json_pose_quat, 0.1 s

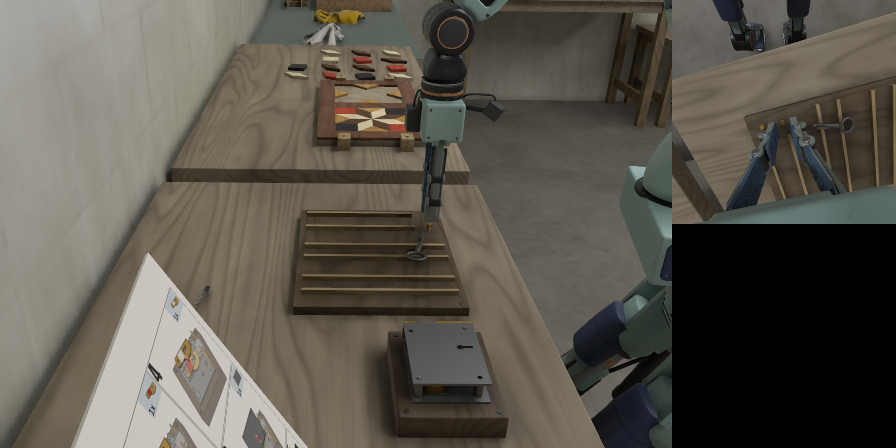R 423 59 60, 1 0 -100, -22 98 0, 22. Base. Camera 376 1044 520, 18 -87 -46, -98 -21 1
{"arm": {"position": [0.423, 0.059, 0.060], "rotation": [0.004, -0.109, 0.994, -0.001], "gripper": 0.022}, "base": [0.000, 0.000, 0.000]}

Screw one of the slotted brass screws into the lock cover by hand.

{"arm": {"position": [0.423, 0.059, 0.056], "rotation": [0.004, -0.108, 0.994, -0.002]}}
